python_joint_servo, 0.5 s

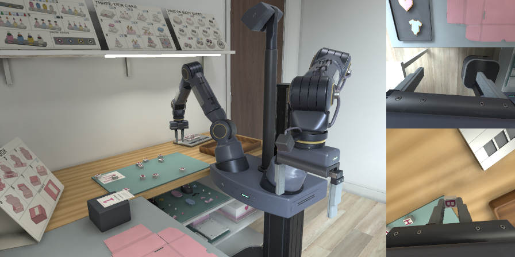R joints 57 15 -40 98 15 51 7, 58 -618 881, 1 0 -100, -95 33 0, 25. L joints 21 14 -3 76 -18 82 -23, 421 463 1052, 0 0 -100, 0 -100 0, 110. Torso joints 468. Base. Camera 902 755 1339, -55 -80 -23, -82 58 -4
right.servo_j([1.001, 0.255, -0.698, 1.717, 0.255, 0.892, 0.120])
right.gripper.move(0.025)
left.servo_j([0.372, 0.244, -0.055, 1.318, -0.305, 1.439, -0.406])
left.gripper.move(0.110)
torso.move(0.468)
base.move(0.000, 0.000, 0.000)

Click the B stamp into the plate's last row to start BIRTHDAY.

right.servo_j([1.348, 0.444, -0.751, 1.462, 0.512, 1.060, 0.105])
right.gripper.move(0.000)
